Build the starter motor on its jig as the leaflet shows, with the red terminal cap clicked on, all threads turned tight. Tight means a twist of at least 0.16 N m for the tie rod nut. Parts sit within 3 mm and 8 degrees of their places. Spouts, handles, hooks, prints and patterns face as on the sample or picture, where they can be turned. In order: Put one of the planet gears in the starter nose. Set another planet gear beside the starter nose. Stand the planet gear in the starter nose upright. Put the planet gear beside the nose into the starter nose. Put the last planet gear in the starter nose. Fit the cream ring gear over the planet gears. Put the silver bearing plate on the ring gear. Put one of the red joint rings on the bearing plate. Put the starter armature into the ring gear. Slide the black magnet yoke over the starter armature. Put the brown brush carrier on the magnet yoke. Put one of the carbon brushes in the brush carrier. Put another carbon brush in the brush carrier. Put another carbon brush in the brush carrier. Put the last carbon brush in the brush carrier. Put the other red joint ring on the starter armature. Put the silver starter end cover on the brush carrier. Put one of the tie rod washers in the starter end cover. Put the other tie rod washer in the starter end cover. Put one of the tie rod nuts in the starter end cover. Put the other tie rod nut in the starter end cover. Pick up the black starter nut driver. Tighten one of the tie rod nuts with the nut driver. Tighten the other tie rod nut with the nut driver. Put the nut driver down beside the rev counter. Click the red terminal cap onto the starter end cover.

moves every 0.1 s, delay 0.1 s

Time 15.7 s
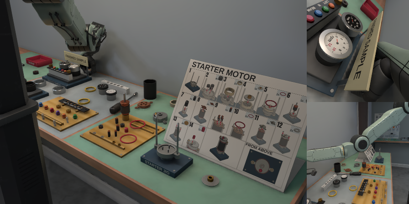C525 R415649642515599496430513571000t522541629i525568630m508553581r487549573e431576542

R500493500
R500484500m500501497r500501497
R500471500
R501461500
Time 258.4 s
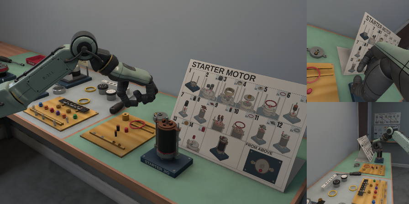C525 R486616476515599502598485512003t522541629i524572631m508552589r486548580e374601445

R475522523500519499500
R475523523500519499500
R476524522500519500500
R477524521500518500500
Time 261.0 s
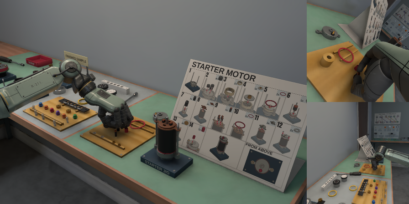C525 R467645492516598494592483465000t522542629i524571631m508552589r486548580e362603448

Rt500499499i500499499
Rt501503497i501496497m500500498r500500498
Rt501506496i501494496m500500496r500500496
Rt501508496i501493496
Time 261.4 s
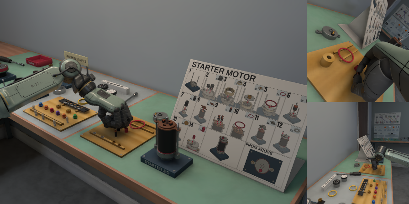C525 R467645492516598494592483465000t523543628i525568630m508552588r486548578e362603448

Ri501493497m500500496r500500496
Rt501508497m500500496r500500497
Rm500500496r500501497
Rm500500496r500501497
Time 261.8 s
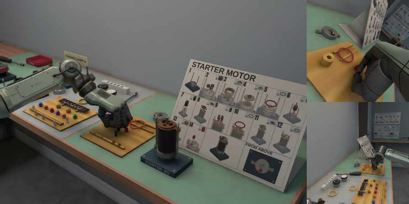C525 R467645492516598494592483465000t522544628i525567630m508552583r486548574e362603448

hold
R500495500m500500496r500501497
R501486499500501500500
R507477495498503500500
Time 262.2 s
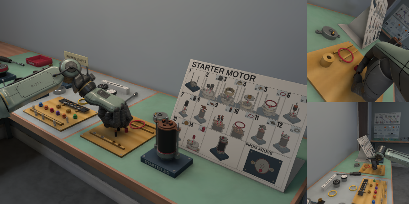C525 R467645492516598494592482465000t522544628i525567630m508552579r486549571e362603448

R515469488495505500500m500502498r500501498
R523466481493507500500
R528467476492508499500
R531470474491509499500
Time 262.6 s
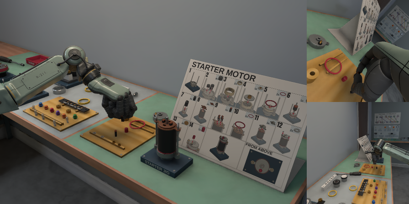C525 R473632486516598487589480460000t522544628i525567630m508554576r486551568e368602452

R532472472490510500500
R532474471489511500500
R533477470489511500500
R534480469490511500500
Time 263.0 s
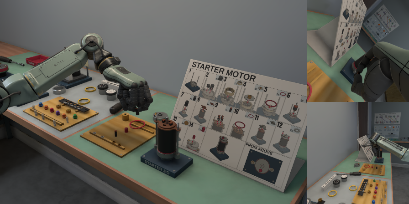C525 R489618472512594468581472449000t522544628i525567630m508554575r486551568e386595460

R534483468490511500500
R534486467489511501500
R533490467489511501500
R527496473492510501500
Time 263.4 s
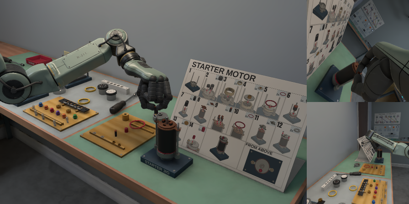C525 R502612459505589455574466441000t522544628i525567630m508554575r486551568e398588462

R518503482495506500500
R509505491497503500500
R502503497
hold
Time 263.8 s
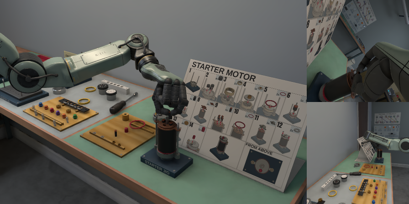C525 R510612450499585447567461437000t522544628i525567630m508554575r486551568e408581463

hold
hold
R500503500
R500505500
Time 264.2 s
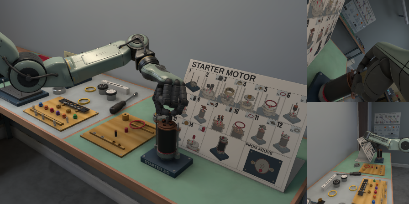C525 R510612449499585447567461437000t522544628i525567630m508554575r486551568e408581463

R500504500499500499500
R500502501
R500501501500500500500
R500500501501500500500
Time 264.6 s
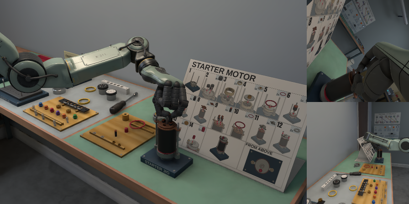C525 R510613450500584446567460437000t522544628i525567630m508554575r486551568e408581463

R500500500506498496500
R498500498510496491500
R497499497512496489500
R497499497514495489500
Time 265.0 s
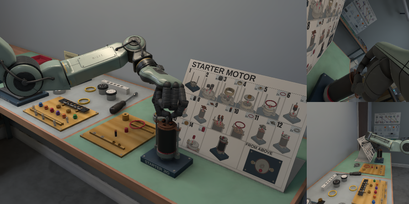C525 R510614450506588453566461436000t522544628i525567630m508554575r486551568e404585461

R498500497514495488500
R497501497513496489500
R498501498508497493500
R499501499504499498500
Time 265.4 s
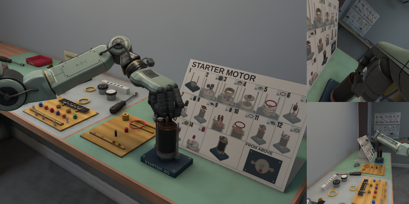C525 R510614449526593475564464433000t522544628i525567630m508554575r486551568e393593453

R500500499505500504500
R502500499508500510500
R503500498510500513500
R502501497511500513500
